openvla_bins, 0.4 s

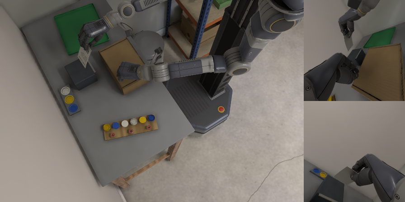R -288 -239 1170, -54 59 60, -66 15 -74, 0, tips 15 41 123, 21 53 125, 4 53 124, -12 52 120, -28 52 110. L -121 -129 1221, -27 18 95, 92 34 20, 0, tips 15 -41 124, 21 -51 125, 4 -49 125, -12 -51 122, -27 -53 110. Base. Camera 2026, -1 -36 -93

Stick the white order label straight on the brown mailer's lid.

169 127 130 127 128 129 0 128 128 128 128 128 128 128 128 128 128 128 128 128 128 128 128 128 128 128 128 128 0 128 128 128 128 128 128 128 128 128 128 128 128 128 128 128 128 128 128
